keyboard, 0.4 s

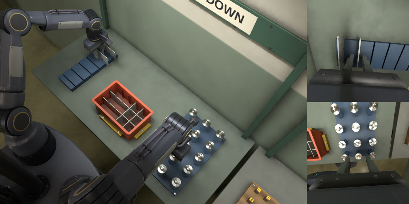R 87 957 330, 0 100 0, 72 0 -69, 50. L -234 1090 876, 0 100 0, -69 0 -72, 26. Base. Camera 1138, 2 87 49, 100 -3 0

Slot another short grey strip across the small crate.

L> x26
